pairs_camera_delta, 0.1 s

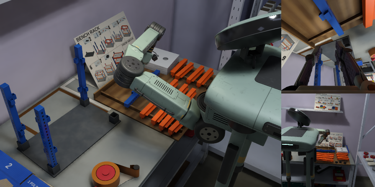R -48 -89 1503, -49 81 32, 42 54 -73, 38. Base. Camera 1043, 2 -78 -63

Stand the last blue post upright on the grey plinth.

position x=+24 y=+0 z=+29 rotation rx=+0.7 ry=-9.0 rz=-7.9 | base forward=+0 left=+0 turn_left=+0.0
